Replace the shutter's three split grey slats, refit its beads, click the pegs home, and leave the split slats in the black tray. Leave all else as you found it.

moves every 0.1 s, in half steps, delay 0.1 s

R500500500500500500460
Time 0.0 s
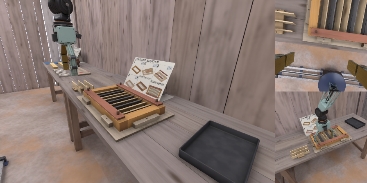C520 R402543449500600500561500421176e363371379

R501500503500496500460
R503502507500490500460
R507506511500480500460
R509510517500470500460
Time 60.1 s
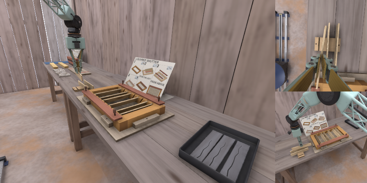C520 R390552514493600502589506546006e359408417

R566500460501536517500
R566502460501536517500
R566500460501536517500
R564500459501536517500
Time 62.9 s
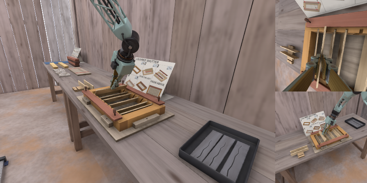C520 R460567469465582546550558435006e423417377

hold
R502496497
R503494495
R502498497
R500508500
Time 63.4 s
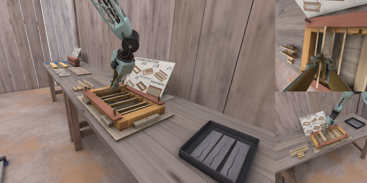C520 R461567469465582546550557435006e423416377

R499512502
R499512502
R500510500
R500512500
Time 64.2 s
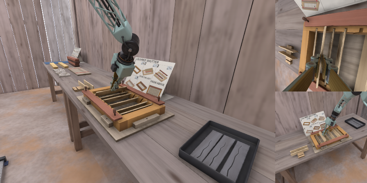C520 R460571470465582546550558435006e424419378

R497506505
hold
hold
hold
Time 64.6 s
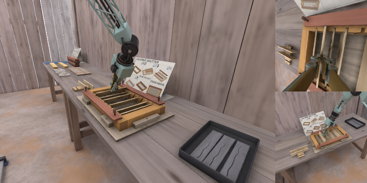C520 R460572470465582546550557435006e424420379

R494510506
R491520511
R487530518
R485530517
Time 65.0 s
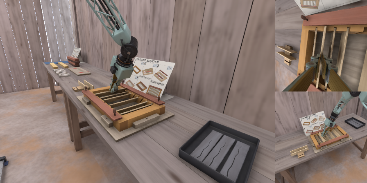C520 R458576472465582545550557435006e424422381

R489524514
R493516508500500500510
R498506503500500500507
hold
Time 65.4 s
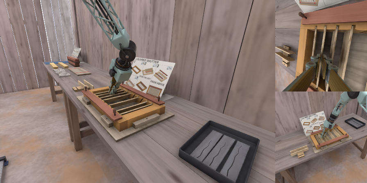C520 R457580475465582545550557435015e424425383

hold
hold
hold
R505486491
R511470486
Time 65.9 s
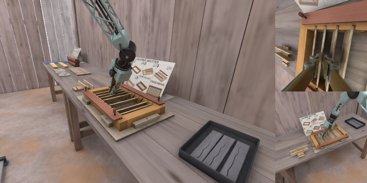C520 R457579474465582545550557435013e424424383

R513446482
R507430488
R484422507499494497500
R460426528499486495511
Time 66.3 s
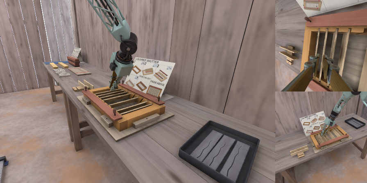C520 R458565472465582546551557436013e421415378

R445452542496478491500
R445478546496470488500
R445496546497466486500
R445500546499464486500
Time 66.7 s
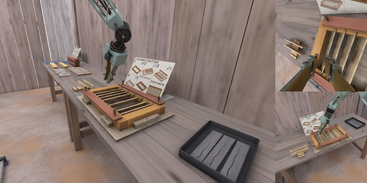C520 R446559481465586537568551446024e411411386

R444500543499464486500
R446502544498464485500
R444502543498464485500
R444500543498466485500
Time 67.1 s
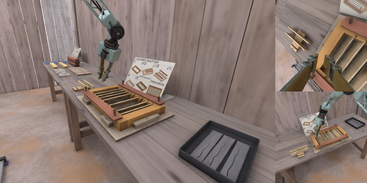C520 R433559491466591525586540469024e402412395

R446500544498466485500
R446500544498466485500
R446500544498466485500
R444500543500466484500
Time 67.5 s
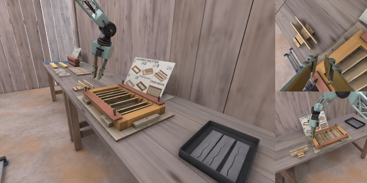C520 R423559500471594516594531488024e392414404

R446500544500464484500
R447500543499464483500
R446500544498466485500
R443500545498466485500
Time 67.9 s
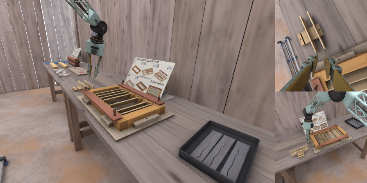C520 R412559509478597509597520514024e381416412

R446502544499466483500
R444502543499466483500
R446500544499466483500
R446500544499466483500
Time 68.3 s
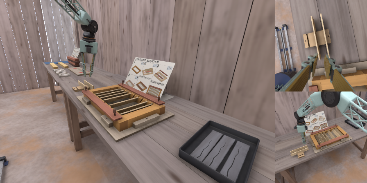C520 R400559518488599503592510538024e369419420

R446504544500466484500
R446512544499468486500
R449536542500476488500
R454558538501484491500
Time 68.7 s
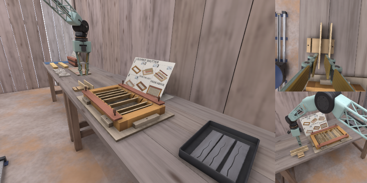C520 R389562528498600500582502557024e358425427

R466558526500492496500
R482542515
R493520508
hold
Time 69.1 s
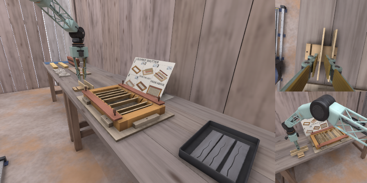C520 R384571532500600499580501560024e355432432

R498500499
hold
R500502500
R500512500
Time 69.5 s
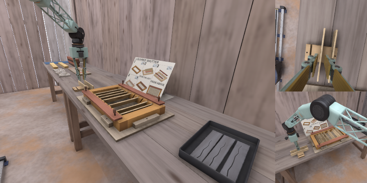C520 R384571532500600500580500560024e355431432

R500524500500498500500
R498534499
R498536499
R499534497
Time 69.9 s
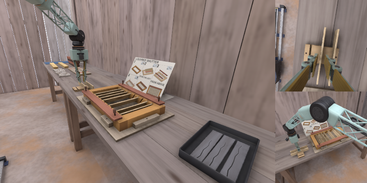C520 R384577531500600500579500561024e355435433

R501528498
R500516500
hold
hold
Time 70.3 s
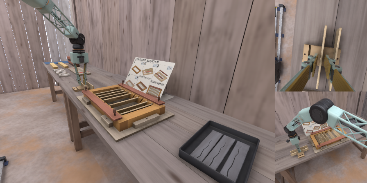C520 R384581531500600500579500561024e355437434

R500498500500500500476
hold
hold
hold
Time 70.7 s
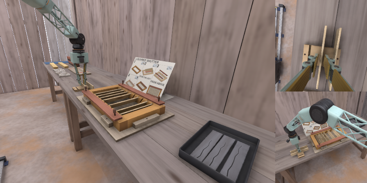C520 R384581531500600499579500561008e355437434

hold
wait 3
R500484500
R500464500
R504440498
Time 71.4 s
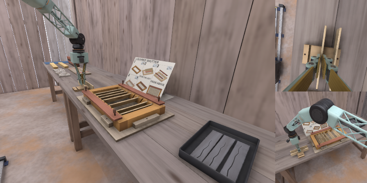C520 R384578531500600500579500561006e355435433

R510428492500500500500
R521412480
R533404468499504502500
R550418455499512506500
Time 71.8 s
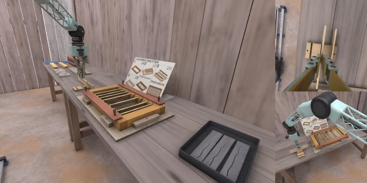C520 R387563529501600501579499561006e356422426

R565442441498522511500
R574472435500530516500
R575490433500534519500
R574502435500536519500
